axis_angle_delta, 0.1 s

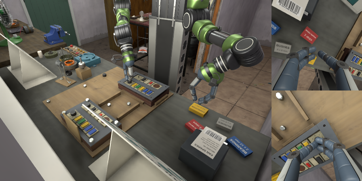R 339 3 86, 0 0 -100, -61 -79 0, 0, tips 0 -5 144, 12 5 145, -12 6 145. L 371 377 128, 18 -16 -97, 19 -96 19, 5, tips 0 11 145, 12 -10 147, -12 -10 147. Base. Camera 941 479 558, -66 -48 -59, -57 82 -3

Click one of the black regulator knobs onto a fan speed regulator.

right position: -0.4 -2.6 1.1; rotation: -0.76 0.64 -0.08 0.1; gripper: 1.5; thumb: 0.0 -1.4 0.1; index: 0.0 1.4 0.1; middle: 0.0 1.4 0.1
left position: 0.0 -0.1 0.1; gripper: 0.4; thumb: 0.0 -0.1 0.1; index: 0.0 0.0 0.0; middle: 0.0 0.0 0.0
base: 0.0 0.0 0.0
